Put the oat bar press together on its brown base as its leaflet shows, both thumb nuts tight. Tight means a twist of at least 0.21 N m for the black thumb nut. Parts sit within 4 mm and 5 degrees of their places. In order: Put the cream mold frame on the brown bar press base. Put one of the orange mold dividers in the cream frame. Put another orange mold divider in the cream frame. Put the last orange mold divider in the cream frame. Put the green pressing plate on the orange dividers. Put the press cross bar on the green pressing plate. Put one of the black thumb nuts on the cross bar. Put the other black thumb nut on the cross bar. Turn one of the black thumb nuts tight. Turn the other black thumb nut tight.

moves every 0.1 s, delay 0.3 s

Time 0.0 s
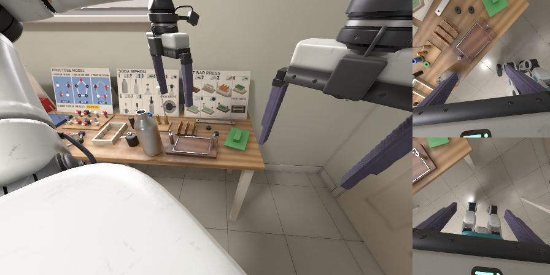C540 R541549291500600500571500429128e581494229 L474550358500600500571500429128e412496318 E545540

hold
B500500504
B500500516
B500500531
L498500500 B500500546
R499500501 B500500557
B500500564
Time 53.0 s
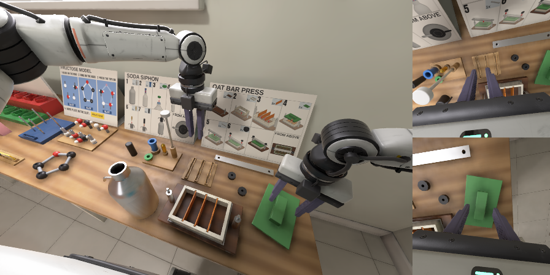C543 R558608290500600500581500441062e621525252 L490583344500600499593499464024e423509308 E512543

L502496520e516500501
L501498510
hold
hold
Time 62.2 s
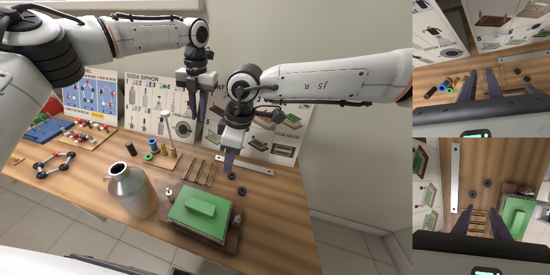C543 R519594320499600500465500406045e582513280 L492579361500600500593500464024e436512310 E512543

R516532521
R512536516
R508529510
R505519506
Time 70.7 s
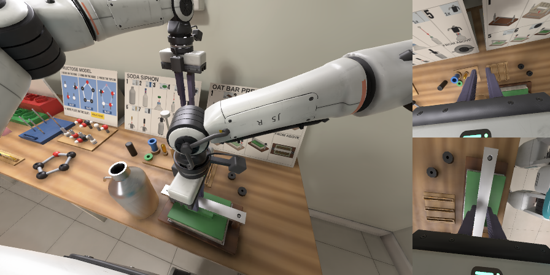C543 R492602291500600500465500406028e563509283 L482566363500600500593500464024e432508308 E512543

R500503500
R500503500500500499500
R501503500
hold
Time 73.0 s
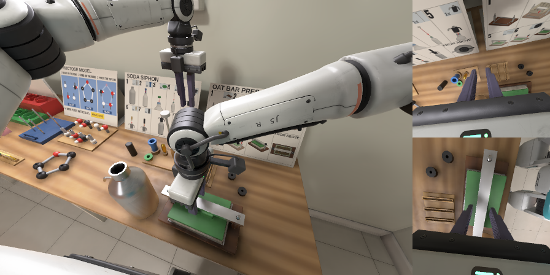C543 R492603291500600500465500406046e563510283 L482566363500600500593500464024e432508308 E512543

R531494532500467500500
R534499535500464500500
R535502536501463499500
R534504535501463499500e520512497
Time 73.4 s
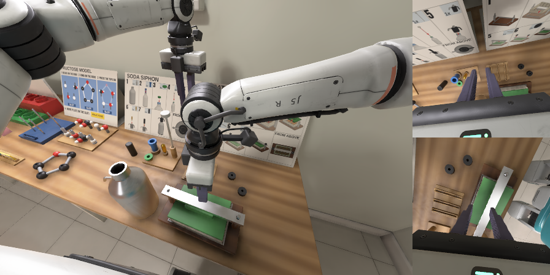C543 R499595298499600500493500400046e571510282 L482566363500600500593500464024e432508308 E512543

R530513530500463500500e514514499
R525523525500463500500
R519533520501465499500
R513536514501469499500
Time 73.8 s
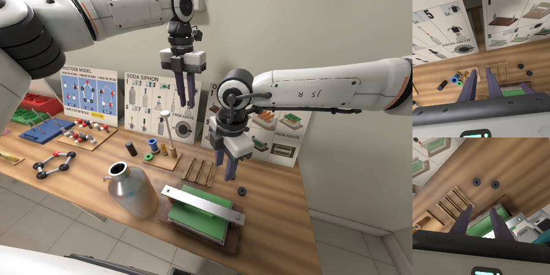C543 R515595313500600500547500412049e582516281 L482566363500600500593500464024e431508308 E512543

R509529509501476500500
R506519506501484500500
R503509503 L500500500
R500503501500498500500
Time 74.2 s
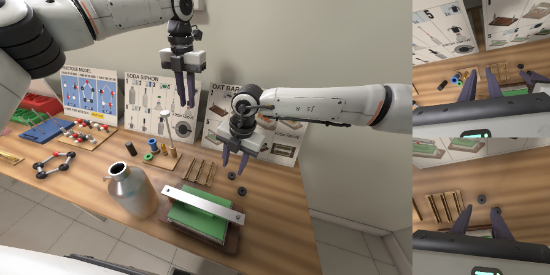C543 R523608322500600499585500447049e585526282 L482566363500600500593500464024e432507308 E512543

hold
hold
hold
hold
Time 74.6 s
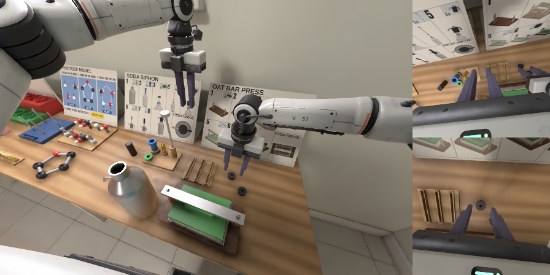C543 R525613324500600500592500460049e586529282 L482566363500600500593500464024e432507308 E512543

R500499499
hold
hold
hold
R499503501500498500500
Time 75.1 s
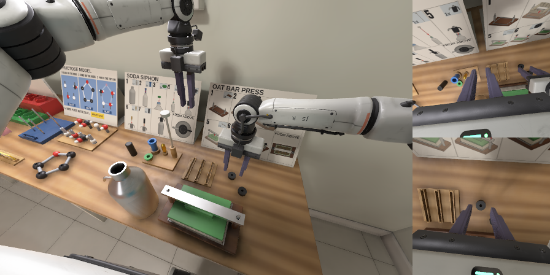C543 R525613324500600500592500460049e586529282 L482566363500600500593500464024e432507308 E512543

R499506501500496500500
R499511501500496500500
R500516501500496500500
R500518500500497500500
R500518500500498500500
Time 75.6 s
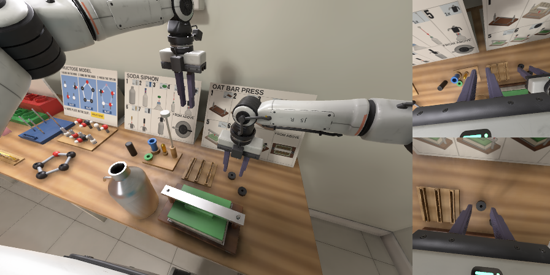C543 R525615324500600500593500464049e585530283 L482566363500600500593500464024e432507308 E512543

R500514500
R500509500
hold
hold
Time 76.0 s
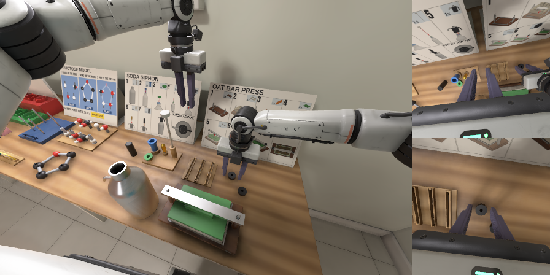C543 R525623324500600500595500467049e584534283 L482566363500600500593500464024e432507308 E512543

R500500500500500500471
hold
hold
hold
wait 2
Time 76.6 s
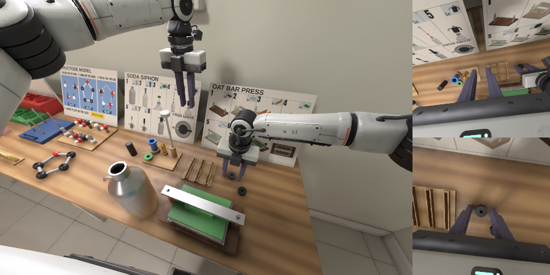C543 R525624324500600500595500467049e584535283 L482566363500600500593500464024e432507308 E512543

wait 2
R500495500
R500488500 L501500499500500500524
R502477498500498500500 L504503495500499500500
R504467496500496500500 L509506490500497500500
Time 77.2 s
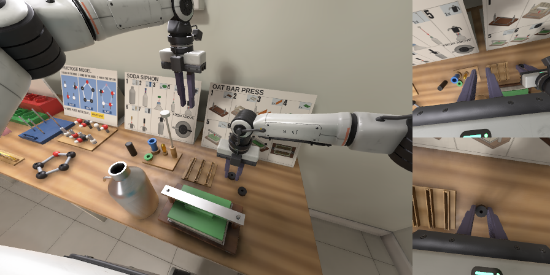C543 R525624324500600500595500467031e584535283 L482566363500600500593500464024e432507308 E512543

R507458493500493500500 L517510482500494500500
R510454490500491500500e513473490 L524514474500492500500e500496498
R515454486499490499500 L528517469500490499500e502495498
R519457481499489499500 L531519466500489499500e506496499
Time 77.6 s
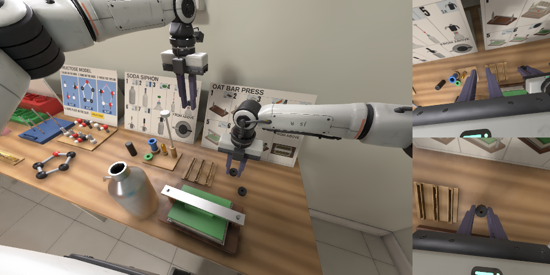C543 R526615323500600500596500470031e587530282 L484568361500600500594500466027e431507308 E512543

R525467475499488500500 L531519466500490500500
R532476470499488500500 L532519465499490500500
R535481466499489500500 L532519465499489499500
R537483464499489500500 L531519466500489499500
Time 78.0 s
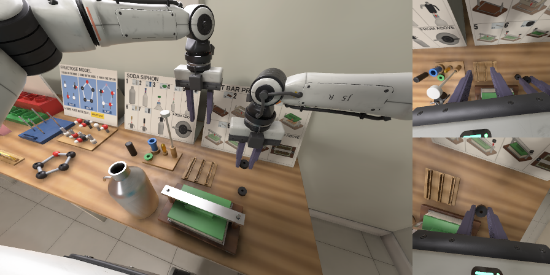C543 R532594317500600501599500485031e595519276 L496575348500600501598500480048e433506308 E512543

R538485463499488499500 L531519466500490500500e522499499
R538485463499488499500 L531520466499490500500e526499498
R536485465499489499500 L531520467499489499500
R533486468499490500500e524503460 L529522468500489499500
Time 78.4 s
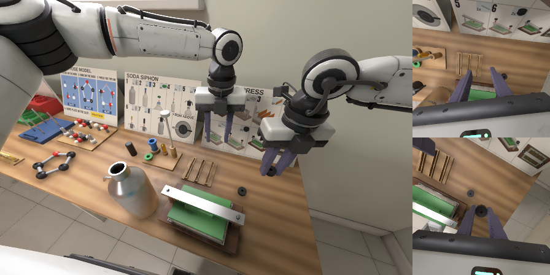C543 R547585303499600501600501503031e611516262 L510583332500600501600500497048e440506308 E512543

R525490476499493500500e516502469 L525528472500490500500
R517494484499496499500 L521533477500490500500
R508498493499498499500 L517536483500490499500
R502500498 L512536487500491499500
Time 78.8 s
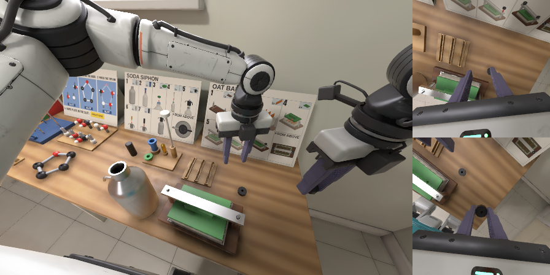C543 R562578287500600501598500520031e624517243 L523593318500600501599500513048e452506307 E512543

L508528491500494499500
L505518495500496499500e509508500
L503509497e505502499
hold
